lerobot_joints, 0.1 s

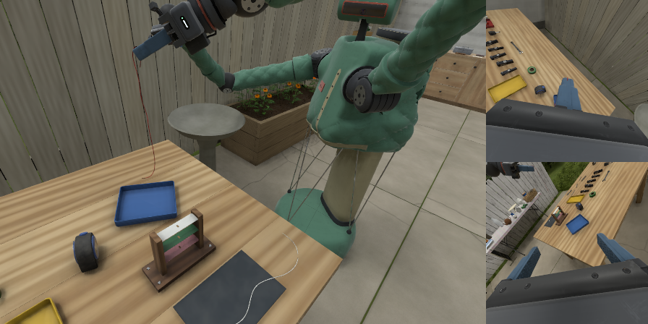R joints 69 18 -33 89 -83 79 -10, 851 48 359, 3 91 -41, 95 -15 -28, 110. L joints -6 141 -7 99 -11 16 -33, 819 581 439, 84 -14 -53, -16 -99 0, 0. Torso joints 519. Camera 715 1076 534, -15 -82 -55, -99 14 7
{"right_j1.pos": 68.7, "right_j2.pos": 18.2, "right_j3.pos": -33.3, "right_j4.pos": 89.4, "right_j5.pos": -83.0, "right_j6.pos": 78.5, "right_j7.pos": -10.3, "right_grip.pos": 100, "left_j1.pos": -5.8, "left_j2.pos": 141.0, "left_j3.pos": -7.2, "left_j4.pos": 99.3, "left_j5.pos": -10.6, "left_j6.pos": 16.1, "left_j7.pos": -32.9, "left_grip.pos": 0, "t1.pos": 519.5}

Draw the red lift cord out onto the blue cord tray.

{"right_j1.pos": 68.7, "right_j2.pos": 18.2, "right_j3.pos": -33.3, "right_j4.pos": 89.5, "right_j5.pos": -83.0, "right_j6.pos": 78.5, "right_j7.pos": -10.2, "right_grip.pos": 100, "left_j1.pos": -9.9, "left_j2.pos": 145.1, "left_j3.pos": -5.7, "left_j4.pos": 100.9, "left_j5.pos": -9.3, "left_j6.pos": 12.4, "left_j7.pos": -29.9, "left_grip.pos": 0, "t1.pos": 519.4}
